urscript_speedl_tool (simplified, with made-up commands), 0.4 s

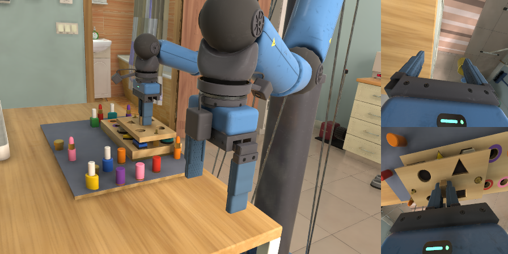R -120 311 946, 0 100 0, -52 0 85, 14. L 49 224 407, 0 100 0, 53 0 -85, 94. Base. Camera 409, 2 32 95, 100 -7 0

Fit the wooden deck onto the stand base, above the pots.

right: speedl(in_tool([0.000, 0.000, 0.003, 0.00, 0.00, 0.00]), a=5)
right: rq_move(178)
left: speedl(in_tool([0.000, 0.000, 0.000, 0.00, 0.00, 0.00]), a=5)
left: rq_move(0)
set_base([0.000, 0.000, 0.000])
